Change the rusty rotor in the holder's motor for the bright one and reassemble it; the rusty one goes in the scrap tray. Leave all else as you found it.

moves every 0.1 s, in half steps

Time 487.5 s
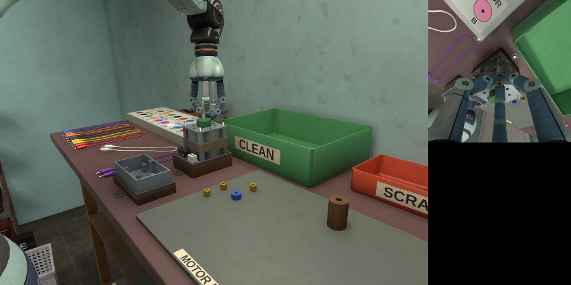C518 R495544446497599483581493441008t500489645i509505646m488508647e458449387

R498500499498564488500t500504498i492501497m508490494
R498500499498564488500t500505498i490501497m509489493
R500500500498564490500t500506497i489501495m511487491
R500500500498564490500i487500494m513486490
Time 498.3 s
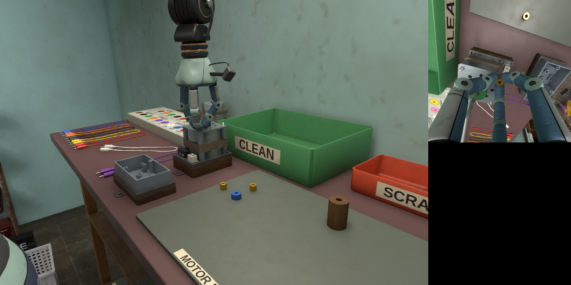C518 R491544422500600501405500470008t500488646i512505646m490505646e452427366

R499502497513594501500
R497502497531598503500
R498502495531604505500
R497502497517610512500
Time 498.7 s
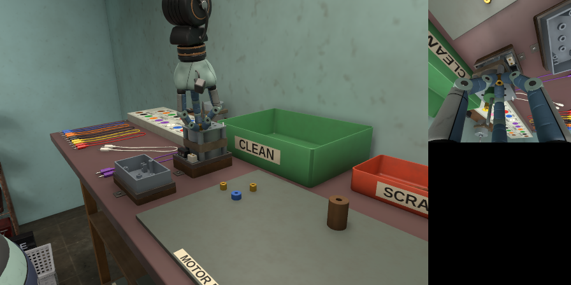C518 R492544422503599517410496543008t500487646i511505646m489505647e451424361

R498502499507614518500
R497502501504616521500
R497502501502616520500
R497502501502614520500
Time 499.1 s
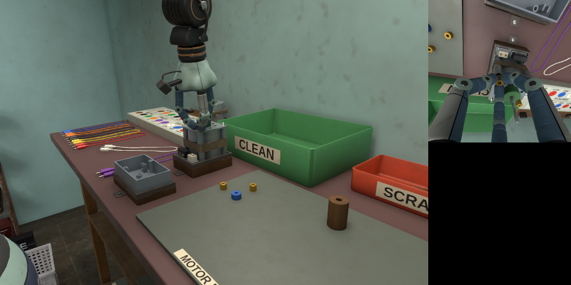C518 R492544422503599517476484596008t500488646i511505646m489505647e451423360

R497502501503616519500
R497502501503614519500i489494494m512494493
R497502501505614519500
R497502501505616519500
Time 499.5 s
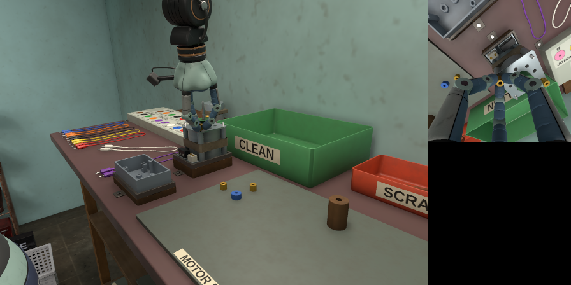C518 R492544421503599517559485579008t500489645i511506646m489506646e451423360

R497502501505618519500
R499502502505614519500i488492493
R499502502504616521500
R498502504504616521500
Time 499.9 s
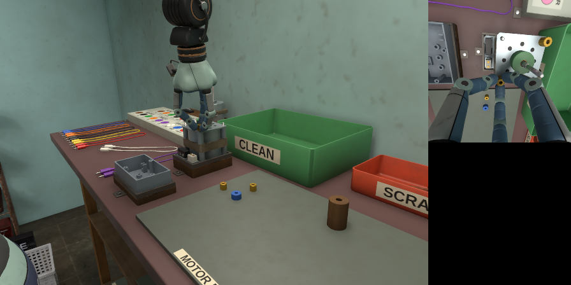C518 R492544421502599517600497505008t500489645i512505647m491506646e451423360

R498500504503616519500i486494492m509493494
R499500502503616519500
R499502502505616519500
R499502502505616519500
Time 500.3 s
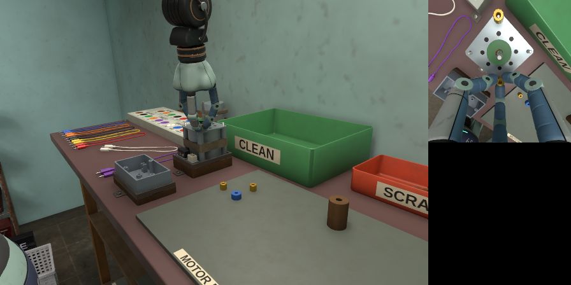C518 R491544421503598517568511428008t500488645i512505647m491506645e451423360

R499500502503614519500
R499500502503614519500t501509496m508494496
R499502502505614519500
R500502500505616519500
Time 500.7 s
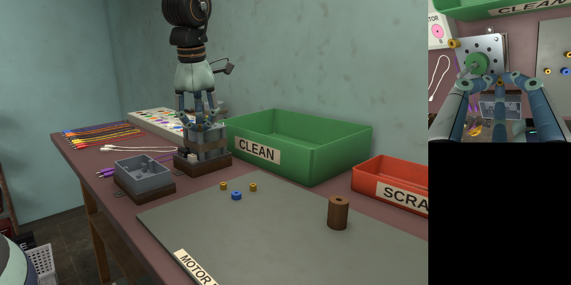C518 R491544422503598518488518402008t500488646i512505646m490506646e451423360

R500502500504598517500
R499502502502568512500t501509495i486496493
R498502499501540507500t500504498i493498497m504497498
R498502499505516502500t500499500i501500500m500501500
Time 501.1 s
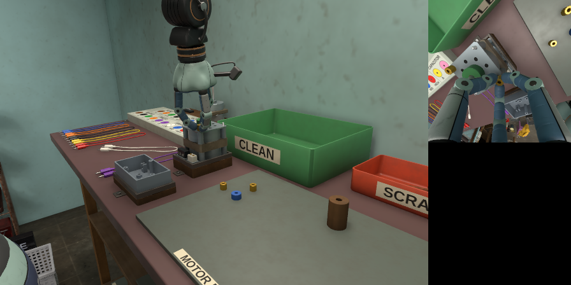C518 R491544422503598518445517418009t500487646i512505646m490506646e451423360

R498502499509474493500t500498500i502501500m498501500
R498502499511426481500t500496500i504502500m496502500
R500502500509398475500t500493500i505504500m493504500
R500500500501388472500i506504500
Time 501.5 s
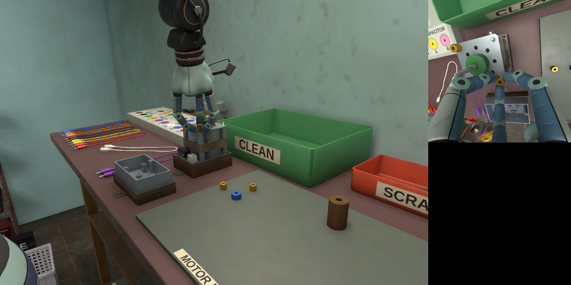C518 R491544422504596526500526404020t500482647i517508646m485508646e450422358

R501500498498384471500i504504500
R500500500496386470500i501502500
R500500500496386470500
R500500500496384470500
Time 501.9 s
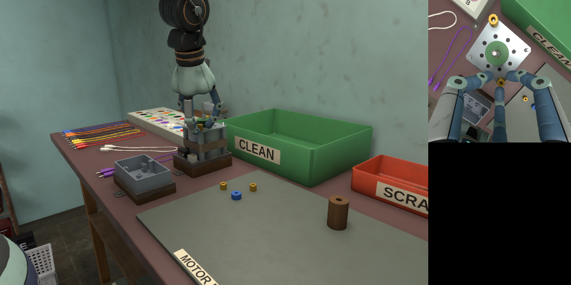C518 R491544422504596527577514438026t500479647i519511646m482510646e450422358

R500500500494384469500
R500500500494388469500
R500500500496384470500
R500500500496388470500
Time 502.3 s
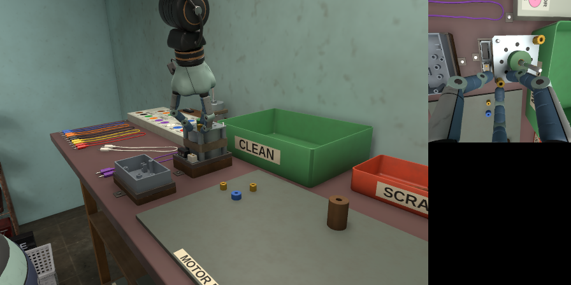C518 R491544421504596526598491518026t500479647i519511646m482510646e450422358

R500500500496386470500
R500500500496386470500
R500500500494386469500
R500500500494388469500
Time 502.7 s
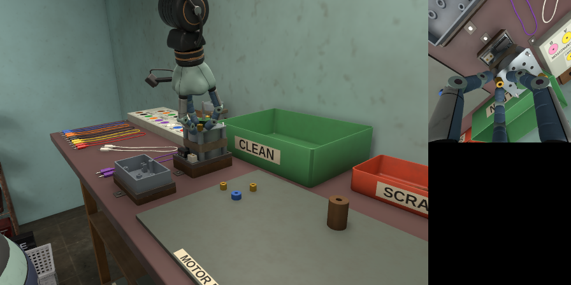C518 R491544421505596526548475584026t500479647i518511646m482510646e450422358

R500500500494386469500
R500500500494384469500
R500500500496384470500
R500500500496384470500
